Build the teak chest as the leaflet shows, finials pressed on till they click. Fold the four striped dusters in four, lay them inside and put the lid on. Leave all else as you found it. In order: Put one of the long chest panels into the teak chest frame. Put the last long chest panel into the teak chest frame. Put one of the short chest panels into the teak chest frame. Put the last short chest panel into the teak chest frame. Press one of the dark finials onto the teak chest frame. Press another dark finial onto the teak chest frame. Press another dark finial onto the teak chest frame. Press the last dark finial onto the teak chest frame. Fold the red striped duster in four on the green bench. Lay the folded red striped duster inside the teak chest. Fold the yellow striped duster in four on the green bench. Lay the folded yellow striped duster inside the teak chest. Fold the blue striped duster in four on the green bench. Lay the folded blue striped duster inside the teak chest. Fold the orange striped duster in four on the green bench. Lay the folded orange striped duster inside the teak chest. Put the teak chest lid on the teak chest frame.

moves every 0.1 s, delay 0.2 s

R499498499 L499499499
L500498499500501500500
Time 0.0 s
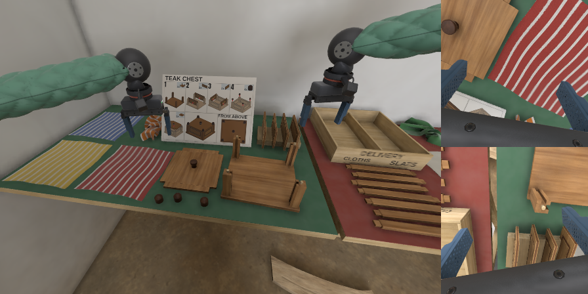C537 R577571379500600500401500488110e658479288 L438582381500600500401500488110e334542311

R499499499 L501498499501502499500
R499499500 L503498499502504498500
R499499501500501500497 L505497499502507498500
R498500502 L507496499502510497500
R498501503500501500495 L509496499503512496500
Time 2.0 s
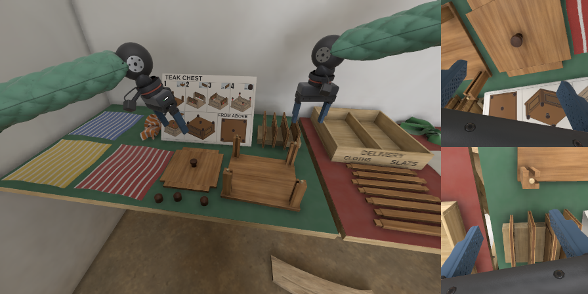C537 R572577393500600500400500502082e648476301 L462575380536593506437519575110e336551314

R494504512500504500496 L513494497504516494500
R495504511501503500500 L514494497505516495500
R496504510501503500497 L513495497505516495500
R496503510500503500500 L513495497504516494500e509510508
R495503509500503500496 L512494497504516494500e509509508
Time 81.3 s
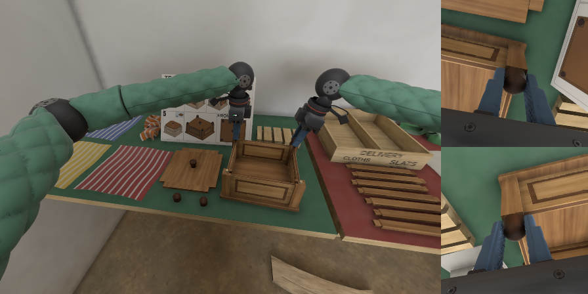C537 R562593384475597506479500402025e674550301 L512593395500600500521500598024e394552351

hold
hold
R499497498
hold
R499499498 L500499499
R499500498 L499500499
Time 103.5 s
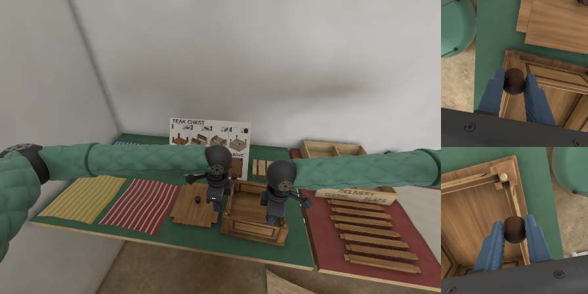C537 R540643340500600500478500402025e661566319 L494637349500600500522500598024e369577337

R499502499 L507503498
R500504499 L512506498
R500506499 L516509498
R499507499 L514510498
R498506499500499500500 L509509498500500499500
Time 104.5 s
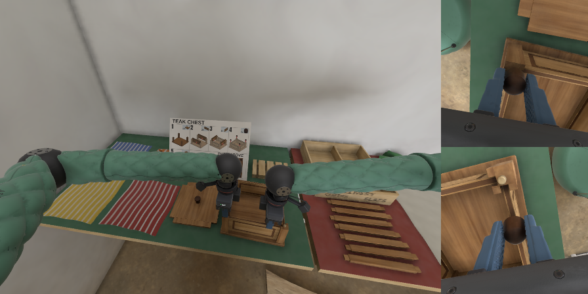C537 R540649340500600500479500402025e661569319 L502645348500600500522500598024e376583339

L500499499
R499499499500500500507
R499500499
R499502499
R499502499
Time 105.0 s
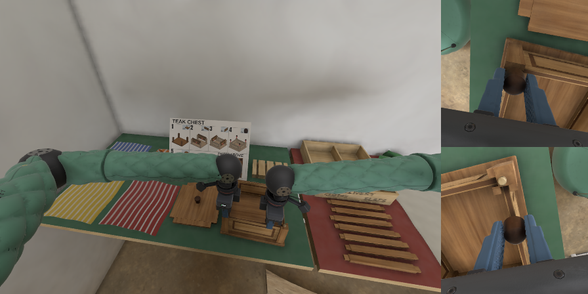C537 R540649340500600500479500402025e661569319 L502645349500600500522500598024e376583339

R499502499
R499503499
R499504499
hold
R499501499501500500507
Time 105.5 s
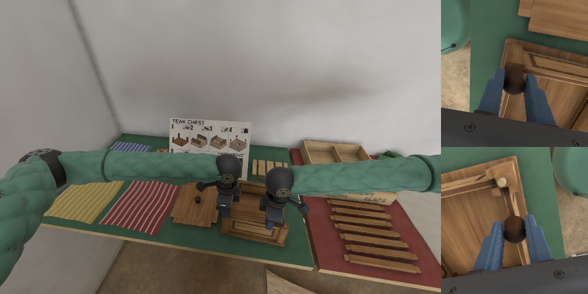C537 R540651340500600500479500402026e660570320 L502645349500600500522500598024e376583339

hold
R499500499500500500500
hold
hold
R499500499500500500490
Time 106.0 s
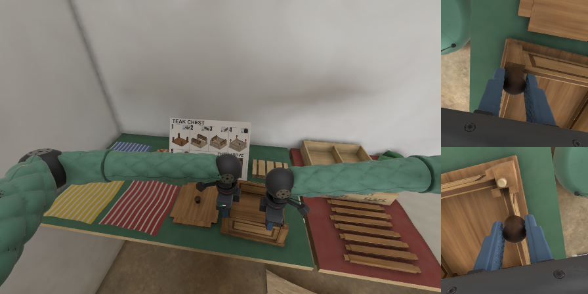C537 R540651340500600500479500402026e661570319 L502645349500600500522500598024e376583339

hold
hold
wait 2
R499497499
R499492499e499495502
R499485498e500490502
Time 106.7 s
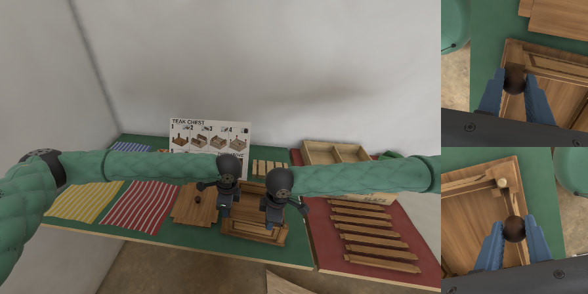C537 R540651340500600500479500402025e661570319 L502645349500600500522500598024e376583339

R500480498500501500500e501491500 L499499498
R506483497
R513487496
R519494494 L499499499
R522498493
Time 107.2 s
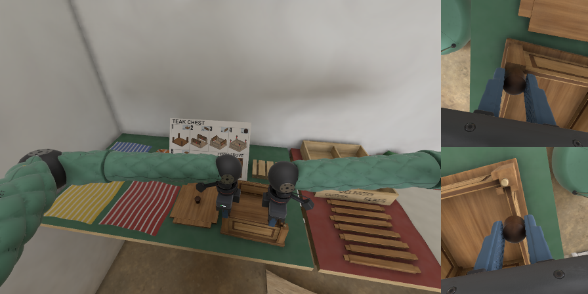C537 R543644339500600500478500402025e664565316 L502646348500600500522500598024e376584339

R520500494
R515500496
R509502497 L498499499
R503504498
R500505499 L499500498
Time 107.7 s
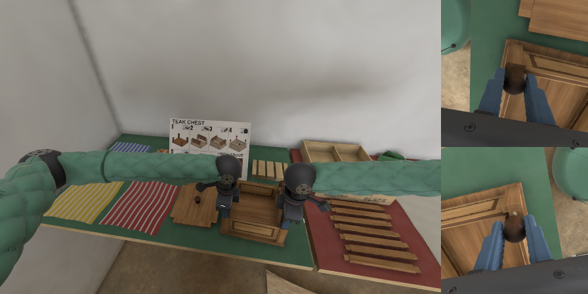C537 R552644337500600500478500402025e671564306 L501646349500600500522500598024e375584339

R500505499
hold
hold
hold
hold
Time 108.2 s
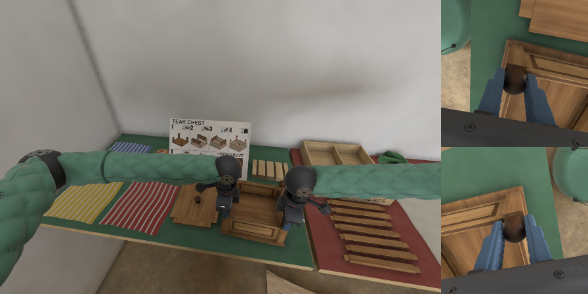C537 R553647337500600500478500402025e671565305 L501646348500600500522500598024e376584339

R498499499
hold
R499499499
R500500499 L499499500
L499500500
R499501499 L499501499
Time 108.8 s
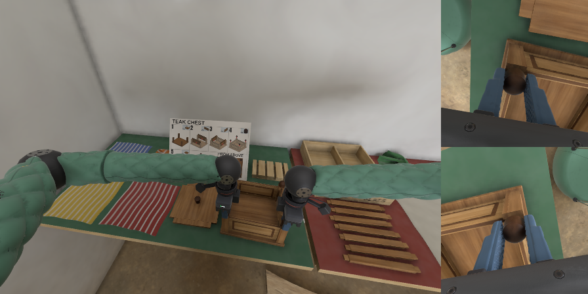C537 R552647337500600500478500402025e671565305 L501646348500600500522500598024e376584339

R499501499 L499501499
R499502499 L499501499
L499501499
hold
hold
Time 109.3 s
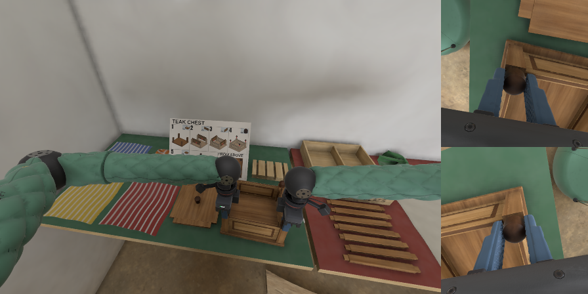C537 R553648337500600500478500402025e671566305 L501647349500600500522500598024e375585339

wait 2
R499500499 L499500499
R499502499 L499502499
R499503499 L499503499
R499503499 L499503499
R499504499 L499504499
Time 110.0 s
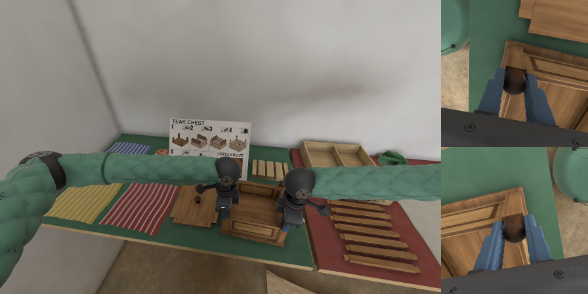C537 R553649337500600500478500402025e671566306 L501648349500600500522500598024e375585339

R499505499 L499505499
R499507499 L499506499
R499507499 L499507499
R499508499 L499508499
R499509499 L499509499
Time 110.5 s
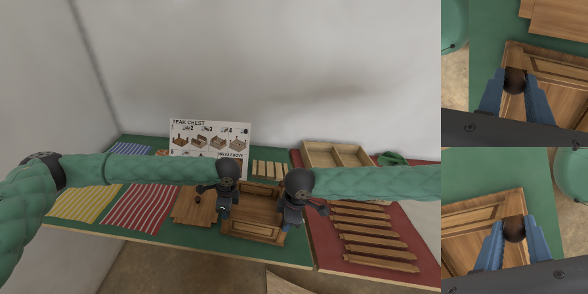C537 R553649338500600500478500402025e671566306 L501649349501600500522500598024e376586340

hold
hold
hold
R499507499 L499506499
R499505499 L499504499
R499502499 L499501499
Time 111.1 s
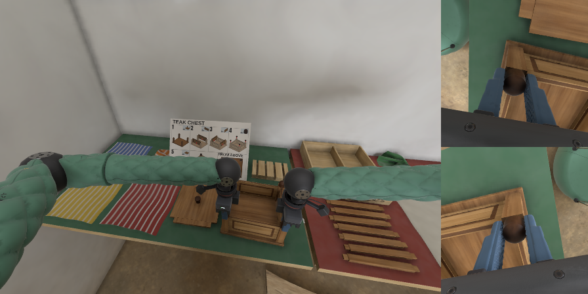C537 R553649338500600500478500402025e671566307 L501649350501600500521500598024e376586340

R499500499 L499499499
R499498499 L499497499
R498496499 L499495499
R499496499
hold
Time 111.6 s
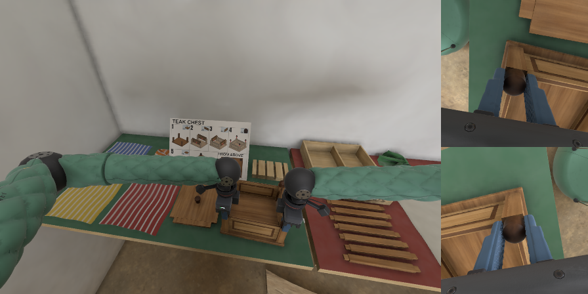C537 R553649337500600500478500402025e671566305 L501648349500600500522500598024e375585339

hold
R499499498 L499498498
R499500499 L499500499
R499500499
Re497498504
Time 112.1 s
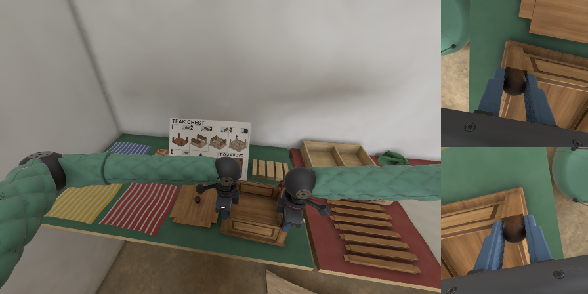C537 R552649337500600500478500402025e671566305 L501648348500600500521500598024e375585338

hold
hold
R499499499501500500517 L500499499500500500518
hold
R499499499500500500500
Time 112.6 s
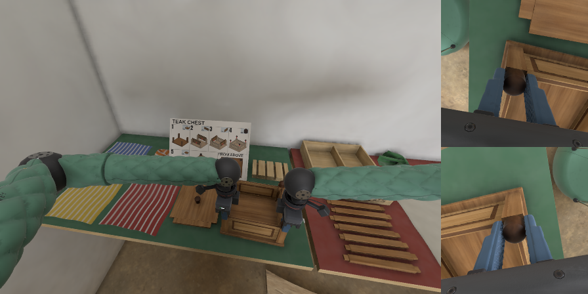C537 R552649337500600500478500402025e671565306 L501649349500600500522500598024e376585339

L500498499
hold
hold
hold
hold
L498499499
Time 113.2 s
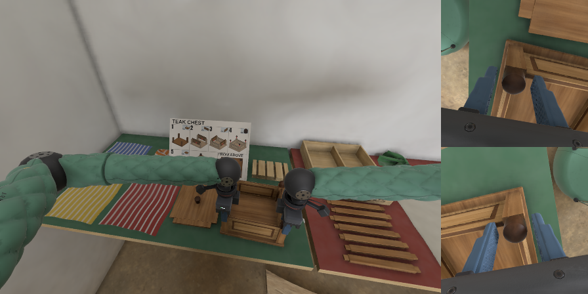C537 R552649337500600500478500402042e671565306 L501648349500600500522500598042e376585339

R500499498
hold
R499499499
hold
R499498499
R499495499 L499496498
R499490499 L499492498
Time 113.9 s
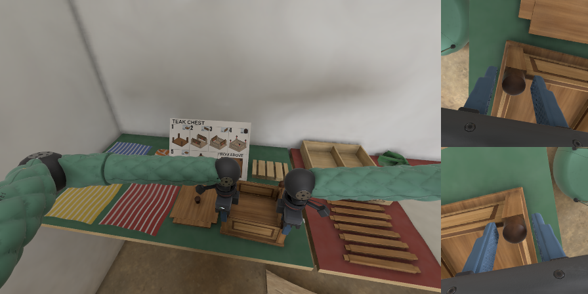C537 R552649337500600500478500402042e671565306 L501649349500600500522500598042e375585339

R499483498 L500487499
R499477499 L499484499
R495473501500502500500 L498480499e501489503
R489473505500504500500 L496478499500499500500e500486503
R477480512500508500500 L490481500500496500500
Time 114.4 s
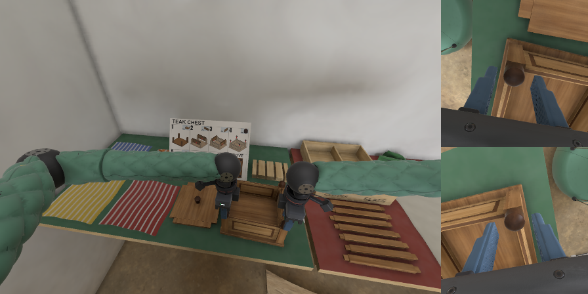C537 R552640337500600500477500403042e671562305 L501642348500600500522500598042e375582339

R466488519500513500500 L482486500500492500500
R459494522500515500500e465504546 L474492501500489500500
R456496524500517500500e463504546 L470496501500487500500
R457497523500517500500e460505543 L469499500500486500500
R458497522501517500500 L469499500500486500500
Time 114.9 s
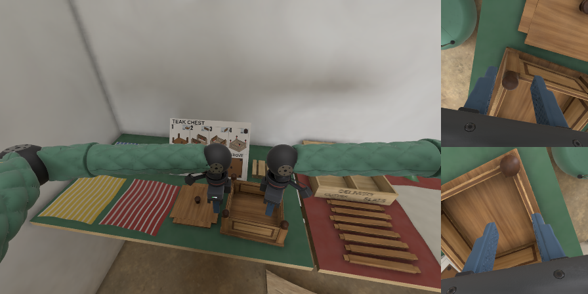C537 R537634346500600500458500409042e661563320 L492636349500600500508500600042e368578336

R457496523501517500500 L469498501500486500500
R457497524500517500500 L469499501500486500500
R457497524500516500500 L469499501500486500500
R456498523501516500500e457505531 L468499501500486500500
R457500522501517500500e457505528 L468499501500486500500
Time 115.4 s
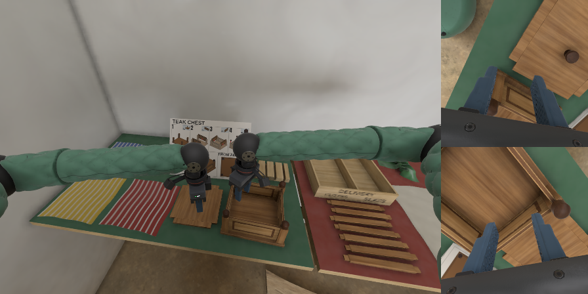C537 R512633361500600500429500430042e636566344 L474636350500600500479500598042e351578324

R456501522501517500500e456508526 L468499500500486501500
R455502521500517501500e453509524 L469499500500486501500
R456502520500516501500 L470499501500486500500
R456503521501516500500 L469499501500486500500
R457503520501516500500 L469499501500487500500
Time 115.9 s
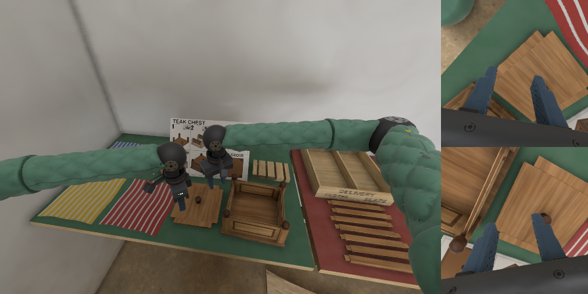C537 R488634373500600499410500456042e613569358 L458636351500600500454500589042e338577312

R456503520501517501500 L469499501500486500500e481496478
R457502521501517501500 L470499501500486500500e483495479
R458502521501516500500 L471501501500486501500
R459502521501516500500e454506510 L471505501500486501500
R458503521500516501500e451506509 L470511501500486500500
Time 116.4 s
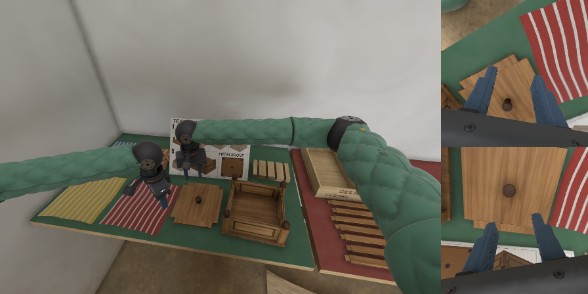C537 R467636384500600500402500483042e594572364 L443636352500600500435500576042e330575301

R457502522500516501500 L470516500500486500500
R458503521501516500500 L471520500500486500500
R459506520501515500500 L471522500500486500500
R463513517501510501500 L471522499500487500500
R466521515501506501500e455513498 L472522499500487501500
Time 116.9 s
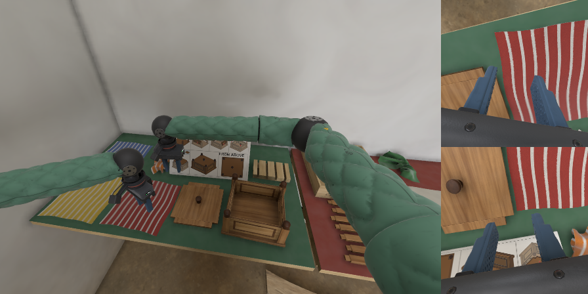C537 R442639397501600499401501516042e565575369 L425646353500600499415501553042e320577285

R469528513e455515496 L474520500501487501500
R470531512e455517494 L474519500501487500500
R473531510 L477518499500489500500
R476526509 L480515499500491501500
R481522508 L485511500500492500500
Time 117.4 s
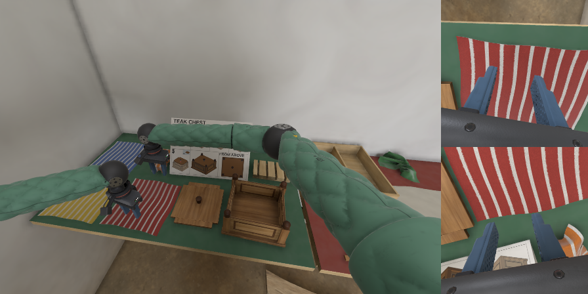C537 R424654405500600500402501521042e544582367 L410658353500600499405500532042e315579274

R485517506 L488508500500493500500e498499496
R491512504 L492505499500496500500
R494507502 L496503499500498500500
L499501499
R500499499 L500499499500499501500
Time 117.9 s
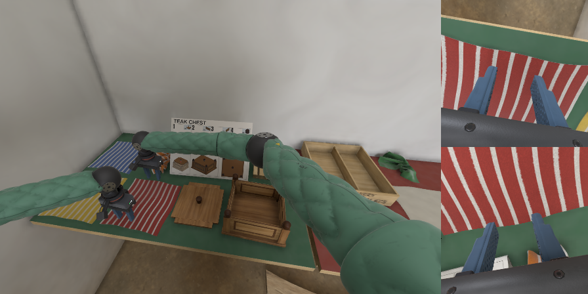C537 R416664408500600500402500521042e534587365 L404664354500600499402501522042e314579270

hold
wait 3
R502498500 L502498500
R503498500 L503498500
L503498500
R502498499 L502498499
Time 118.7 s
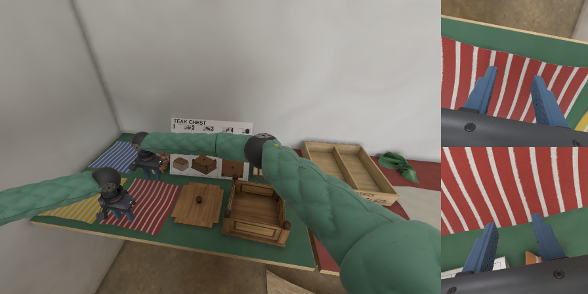C537 R416664409500600500402500521042e534587365 L404664354500600499402500521042e314579271

hold
hold
R501501500 L501501499
R502505501 L501505499501500500500
R503510502500501500500 L502511499
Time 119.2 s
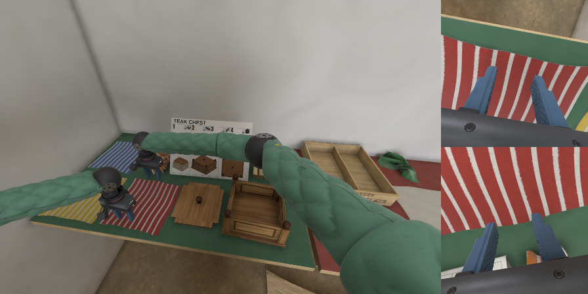C537 R416664409500600500402500521042e534587365 L404664354500600499402500521042e314579271

R503513503 L502514500
R502514503 L502514500
R502513502 L501513499
R502509501 L501510498
R502506500e488502497 L501507499
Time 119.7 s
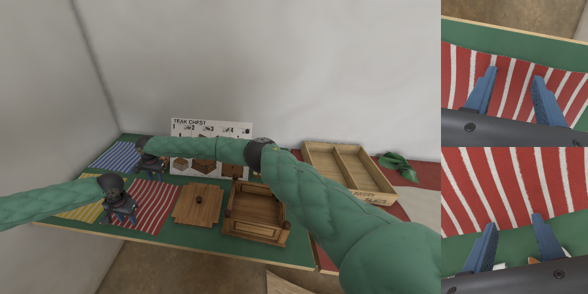C537 R417672411500600500402500522042e533591363 L404672354500600500402500521042e315582271

R501504499e487502497 L501505499
R501504499 L501505499
R501505499 L501505499
R501504500 L501504499
R501501499
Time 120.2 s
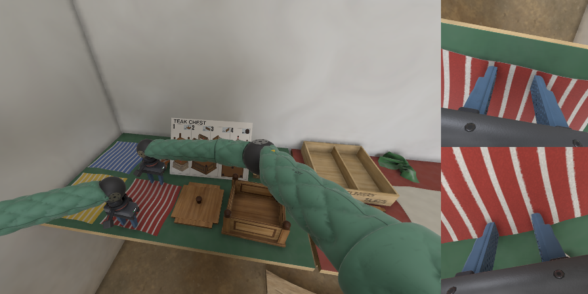C537 R417676411500600500402500522042e532592363 L404676354500600500402500521042e316584272

hold
hold
R501500499500500500490 L501500500500500499490
R501500499500500500490 L501500500500500499490
R501500499500500500490 L501500499501500500490
R501500499500500500496
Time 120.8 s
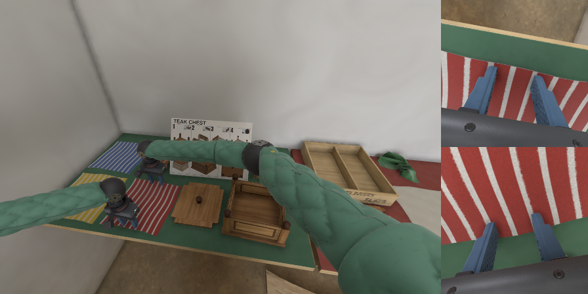C537 R417676411500600500402500522042e531593363 L404676354501600500402501521038e316584272

R502500499500500500503
hold
R502500499500500500490 L502500499500501500493
R502500499500500500490
R502500499500500500490
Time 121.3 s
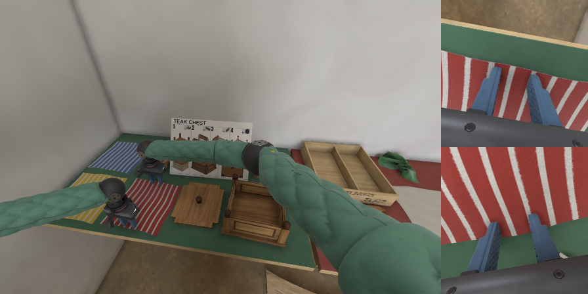C537 R417676411500600500402500522035e531593363 L404676354500600501402500521026e316584271

hold
R502500499500500500494 L501500499500500500493
hold
hold
hold
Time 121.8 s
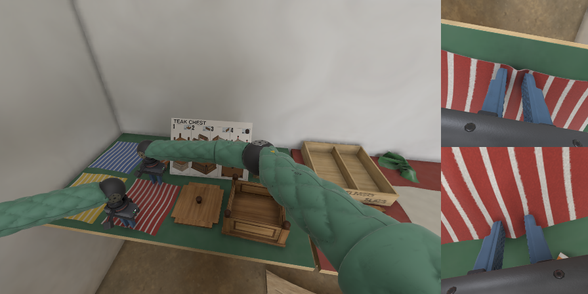C537 R417676411500600500402500521022e532593363 L404676354500600501402500522019e316584272

R501500499500500500492 L501500499500500500492
hold
hold
hold
R501500499500501500496 L501500499500500500496
hold
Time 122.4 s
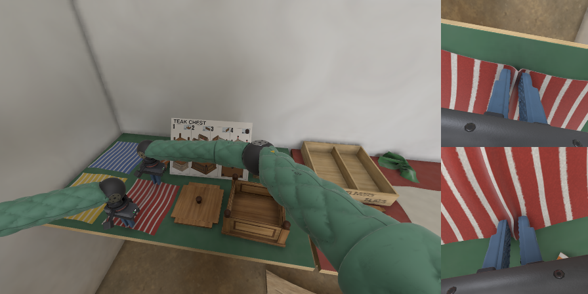C537 R417676411500600500402500521012e531593363 L404676354500600501402500522012e316584272

R502500499500500500500
hold
R502500499500500500495 L501500499500500500495
hold
hold
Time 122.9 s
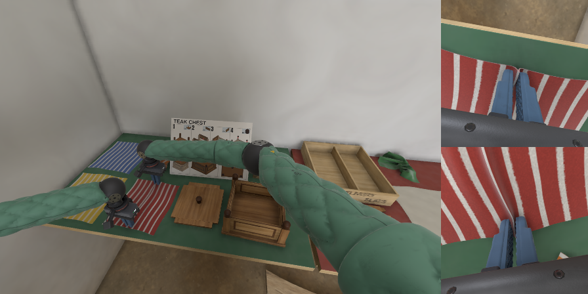C537 R417676411500600500402500522002e531593363 L404676354501600501402500522002e316584272

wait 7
R501496499 L501496499
R501492499 L501492499
R502485499 L501485498
R502478499 L501479498
R501473499 L501474499
R501473499 L501473499e499490503
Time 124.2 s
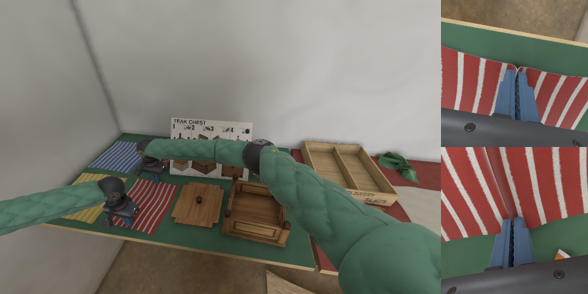C537 R417672411500600500402500522002e533590363 L404672354501600501402500522002e315582270

R501474499 L501473499
R500474500e491487502 L500473499
R498474500 L498474499
R495473500 L496475500
R493475501 L493475501
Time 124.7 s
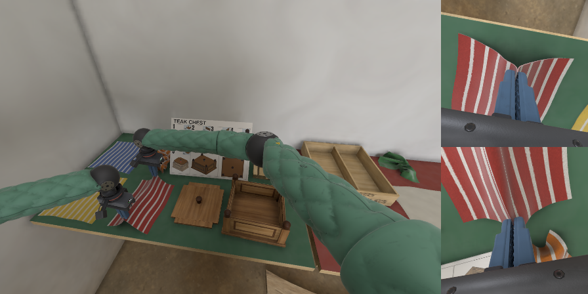C537 R417658411500600500402500522002e534583366 L404658354501600501402500522002e313576269

R491475501 L491475501
R491477501 L490477501
R492480501 L491480501
R494484501 L494484501
R497489500 L497490500
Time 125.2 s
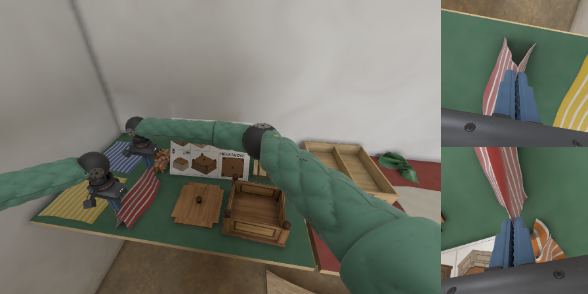C537 R412646412500600500402500522002e530577366 L399646355501600501402501522002e311571265

R499494500 L500494499
L501497499
R501498499
hold
hold
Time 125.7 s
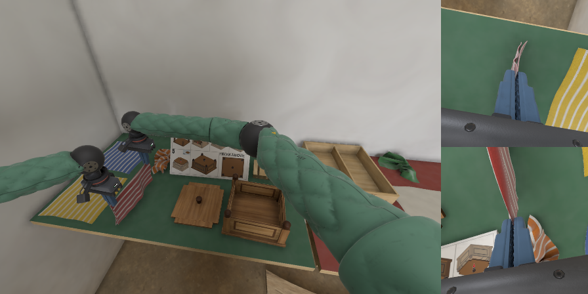C537 R410643413500600500402500522002e529576366 L398642355501600501402500522002e311571265

hold
hold
hold
hold
hold
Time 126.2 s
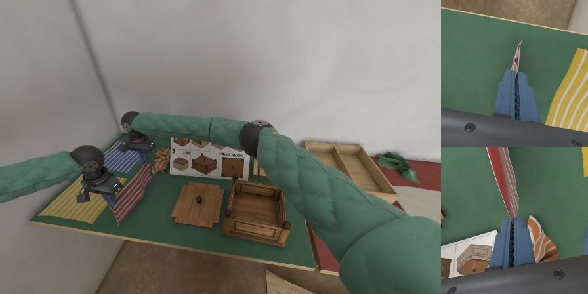C537 R410642413500600500402500522002e529576366 L398643355501600501402500522002e311571265

hold
hold
hold
hold
hold
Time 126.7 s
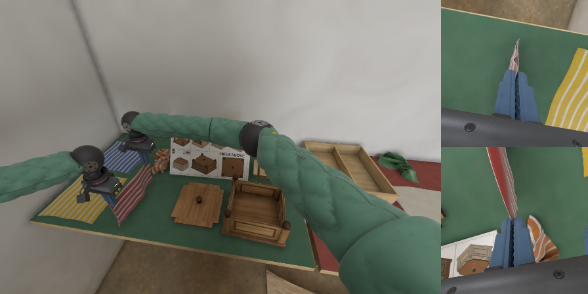C537 R410642413500600500402500522002e529576366 L398643355501600501402500522002e311571265

hold
hold
hold
hold
hold
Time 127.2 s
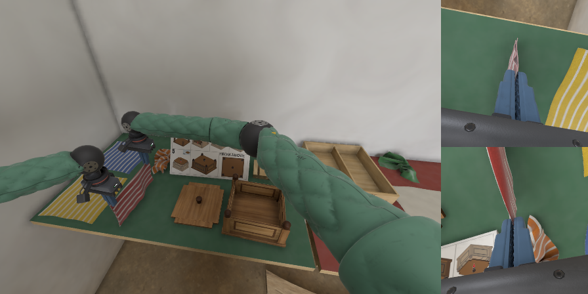C537 R410642413500600500402500522002e529576366 L398643355501600501402500522002e311571265

hold
hold
hold
R503502498501500502500 L502502498500500502500
R504507498501500504500 L504507498500500504500
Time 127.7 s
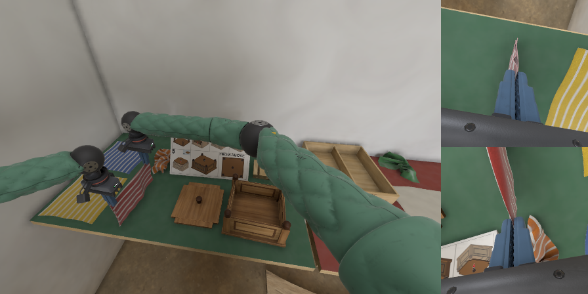C537 R410642413500600500402500522002e529576366 L398643355501600501402500522002e311571265

R507512497501500506500e508512499 L508512497501500506500e506506515
R510515497502500508500 L510516497502500508500
R513516497502500510500 L512516497502500510500
R515517497502500510500 L514516497502500510500
R515516497502500510500 L516516496503500510500
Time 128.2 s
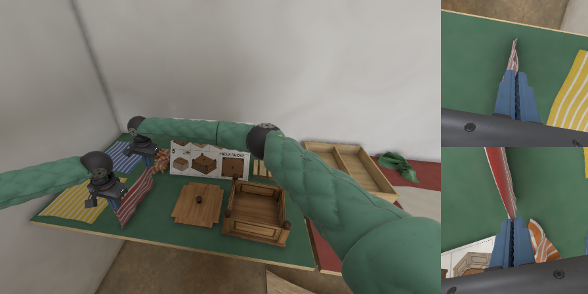C537 R413648412492600502403492522002e536580367 L400648355492600502403492521002e313572269

R515515496502500510500 L515516496503500510500
R516515496502500510500 L516515496502500510500
R516515496502500510500e525519495 L516515496502500510500
R516514497503500510500 L516514497502500510500
R517514497503500510500 L517514497502500510500
